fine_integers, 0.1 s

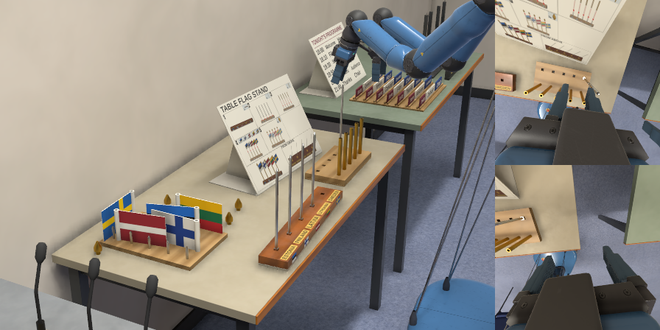R 519 -373 1033, 0 0 -100, 0 -100 0, 94. L 607 -107 1083, 27 -2 -96, -4 -100 1, 34. Base. Camera -108 2367 1865, 36 -84 -40, -92 -39 -1
51860,-37316,103306,31400,-3,31,9400,60678,-10725,108335,30929,-650,4265,3449,0,0,0

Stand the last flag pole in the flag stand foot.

51861,-37316,103305,31406,-2,37,9400,60857,-14786,107477,30844,-804,5114,3449,5,-11,-2
